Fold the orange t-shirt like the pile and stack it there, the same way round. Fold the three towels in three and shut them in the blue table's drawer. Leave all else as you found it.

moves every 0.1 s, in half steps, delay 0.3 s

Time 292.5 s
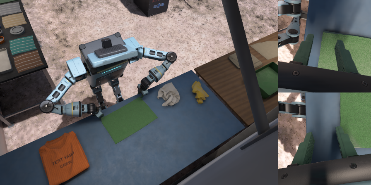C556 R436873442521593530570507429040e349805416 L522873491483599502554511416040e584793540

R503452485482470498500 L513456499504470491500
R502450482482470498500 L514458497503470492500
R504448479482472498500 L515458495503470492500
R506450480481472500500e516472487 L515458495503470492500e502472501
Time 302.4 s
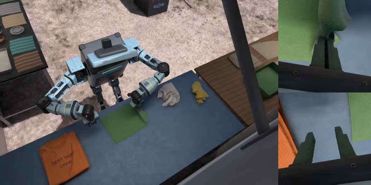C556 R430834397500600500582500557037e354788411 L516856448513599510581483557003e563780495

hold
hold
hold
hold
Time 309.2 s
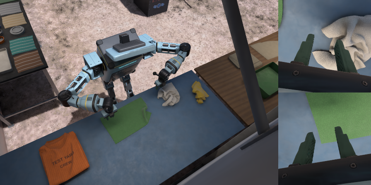C556 R461834412500600500581500558037e385788425 L562844495494599508581500558038e612777551

hold
R520504506 L485502497498500499500
R544506512 L470504495
R569512519 L455508492496500499500
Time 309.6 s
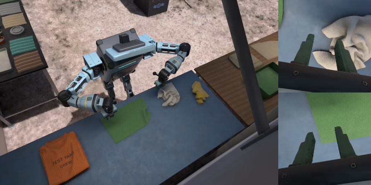C556 R461834412500600500581500558037e385788425 L562844495494599508581500558038e612777551

R586516523 L444512490494500498500
R592520527 L440514489494502498500
R592520527e588506476 L442516490494502498500
R592522527e589506482 L446518491493500500500
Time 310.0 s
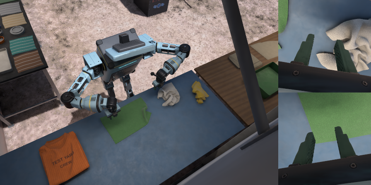C556 R470836414500600500581500558037e393789421 L556845494495600506581501558038e611777546

R592524527498502499500e590510487 L449520490493500500500
R591528529e591514493 L453520491494500498500e477502451
R589528528500502500500e591514500 L456520490494500498500
R588530527501502503500e594514507 L459522490
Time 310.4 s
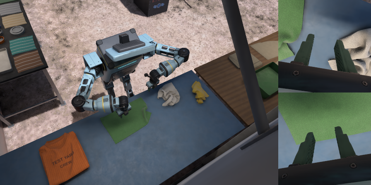C556 R490840421500600500581500558037e413791416 L544849492496600502582502558038e608778535

R588532527501502503500e595514512 L462526492499500502500
R587536528501502503500 L465530491499500502500
R585536527499502504500 L465530491498500503500
R584540529499502504500 L467532492
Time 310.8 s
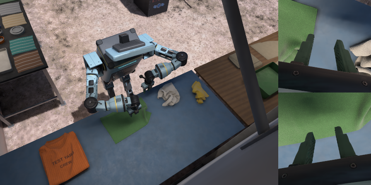C556 R509846427498600500582501557037e433794416 L534853489497600498582504557038e603779524

R584542529499504504500 L471536493
R582546528 L474538492499500502500
R576544526501502503500 L476536493
R562538522501502503500 L482530495499500502500
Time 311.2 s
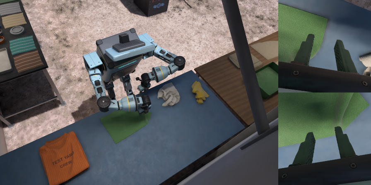C556 R528854433495600501583504555037e454798422 L526860488496600497582505557038e598785517

R545528515499502502500e547504534 L488522497
R522514507 L494512498
R506502502
L500500500
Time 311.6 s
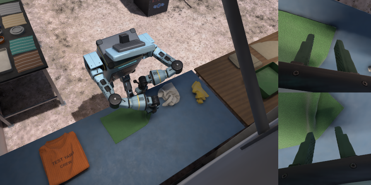C556 R544864439492600501584506553037e472803432 L521868486495600497582506557038e594791512

L500500500499500502500
hold
hold
R497514505 L503510499
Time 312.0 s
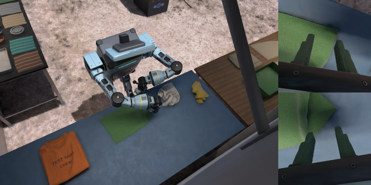C556 R547865441491600501585507553037e475803434 L521869486495600497582506557038e594792511

R493528510498500499500 L505520496
R490544515495500497500 L506532494
R487552520495500497500 L507536493e496518499
R488548518495500497500 L504534493e495514497
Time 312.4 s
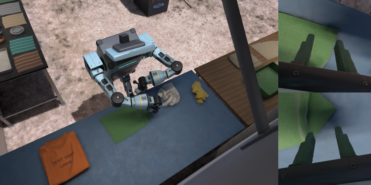C556 R547866441492600501585507553037e475803434 L521870486494600496582507557038e594793512

R491534513 L503524495
R496518507 L501512498
hold
L500500500
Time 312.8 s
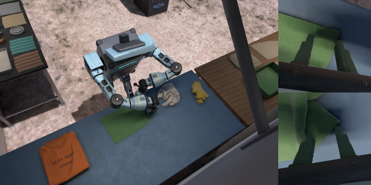C556 R544876445494600497585507553037e472809434 L522877484494600496582507557038e594796512

hold
R500502500 L500502500
R500512500 L500512500
R498520499 L500520500
R498516499 L500514500
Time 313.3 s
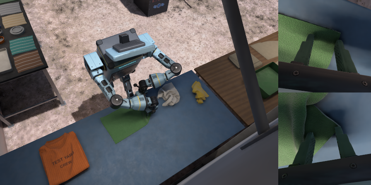C556 R544879445494600497585506553037e472810434 L522879484494600496582507557038e594797512

hold
R498506499499500502500
hold
R498504499499500502497 L500504500500500500497
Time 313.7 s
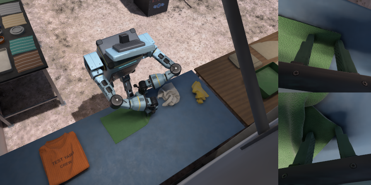C556 R544881446495600497585506553037e472811435 L522881484494600496582507557038e594799512

hold
R497506498 L497504498499500502497
R495506497498500503497 L495504497
R493504496 L495504497499500502497
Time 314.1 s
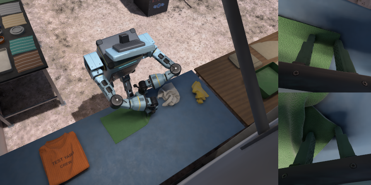C556 R544881446494600497585506553035e472811435 L522881484494600496582507557035e593799512

R493504496498500503497 L496504495499500502500
R494506494 L496504495498500503497
R494506494498500503497
R494506494 L497504498499500502497
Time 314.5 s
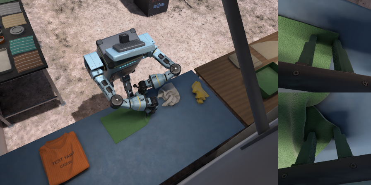C556 R543881445493600496585508553029e472811435 L522881484494600496582508557029e593799511

R493506496498500503497 L495504497499500502500
R492506495 L496504495498500503497
R492506495498500503497 L496504495
L495504497499500502497
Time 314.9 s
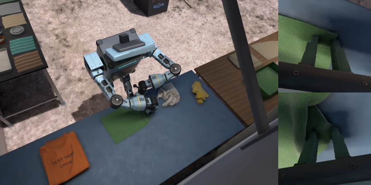C556 R543881445492600495584509553023e472811435 L521881483493600495582509557024e593800511

R494504494498500503497 L495504497499500502500
R493506493 L496504495499500502497
R493506496499500502497
R493506496499500502500 L497504498498500503497
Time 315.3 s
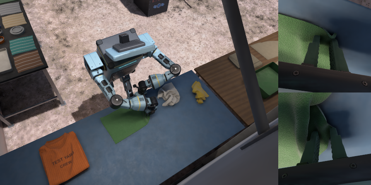C556 R542881444491599495584510553017e472811434 L520881483492599494582510557018e593800511

R495504497499500502497 L497504498
L498504499500500500497
R497506498499500502497
hold
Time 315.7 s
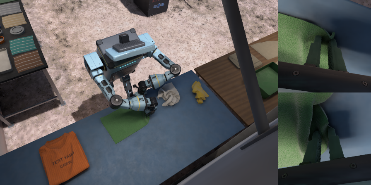C556 R541881444491599494584511553012e471811434 L519881482490599493581512557014e593800511

R498504499499500502495 L500504500499498502494
L500504500499500502494
L501504498502500501500
hold
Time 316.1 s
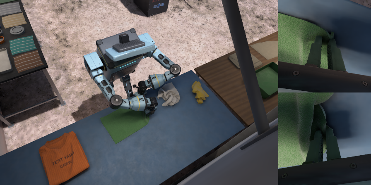C556 R540881444490599494584512553004e471811434 L519881482490599493581512557004e593801511

hold
hold
R507502497500506500500 L502500501
R514496493501514498500 L501496503499500497500
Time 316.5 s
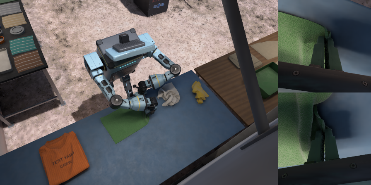C556 R540881444490599493584512553004e471811434 L519881482490599493581512557004e593801512

R520488487501522498500 L499488502
R524480485501528498500 L499478502502500497500
R525470480501528496500e514480504 L500470500505500496500e493472488
R522464478503526492500 L497466498503500495500
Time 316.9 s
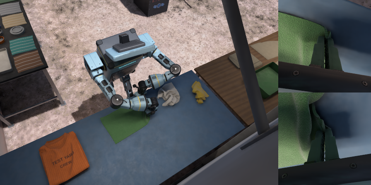C556 R542880443490599495588511547004e472811435 L519880482491599493581512557004e593800511

R516460479504526491500 L493462496504500493500
R508460484502524489500 L492460495505500492500
R498460484502518489500 L488458490507500490500
R488462485502514489500 L480462487508500491500
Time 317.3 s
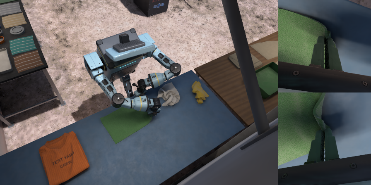C556 R548872438494600499596506526004e475807435 L518873482495600496582507557004e591794508

R480464482500510488500 L473466482508500491500
R477470480500508488500 L472470481507500490500
R479478481501506491500 L475476484505500492500
R484486487502504494500 L482486488503500495500
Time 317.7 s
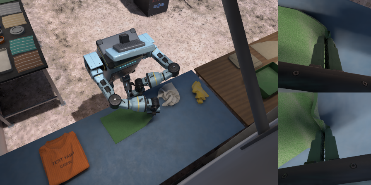C556 R547865435501600500599499516004e470805431 L515865480500600501582499557004e587790504

R493492493 L490494493
R498498499
hold
L502500501
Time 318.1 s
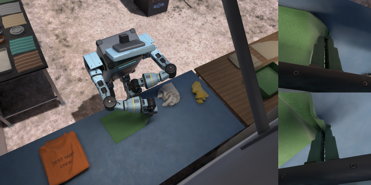C556 R543860431507600500599493512004e461804426 L510860476506600504582493557004e579787497

hold
hold
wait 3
B500499500
B500495500
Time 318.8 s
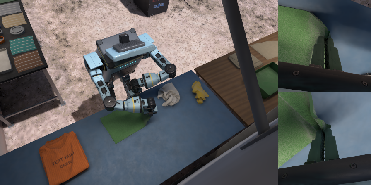C556 R542860432507600500599493513004e461804426 L510860476505600504582493557004e579787497

B501488500
B501480500
B501474500
B502470500
B502468500
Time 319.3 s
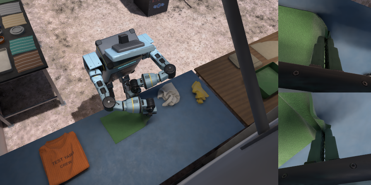C556 R540860430507600500599493513004e460804425 L508860475505600504582494557004e577787496

B502468500
B501471500
B501474500
B501480500
